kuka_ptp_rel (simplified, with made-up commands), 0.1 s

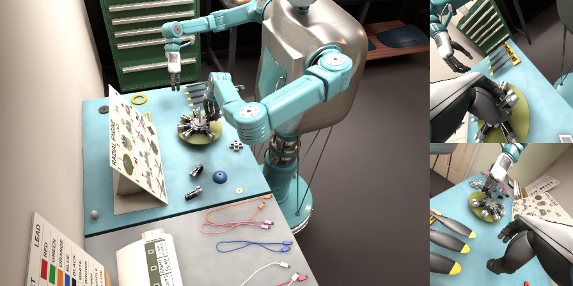R joints 41 51 -35 101 86 -75 -45, 455 -241 112, 0 0 -100, 26 97 0, 52, tips 15 13 124, 21 80 126, 4 80 125. L joints 85 22 -100 114 66 -56 20, 352 -14 95, -5 19 -98, -22 96 19, 19, tips 15 -31 124, 21 -64 125, 4 -64 125. Torso joints 336. Base. Camera 627 930 962, -20 -66 -72, -96 27 2

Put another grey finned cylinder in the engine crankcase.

L: PTP_REL {A1 -0.57, A2 -1.12, A3 -0.06, A4 -1.38, A5 -0.17, A6 0.26, A7 -0.36}
L: GRIP(3.6)
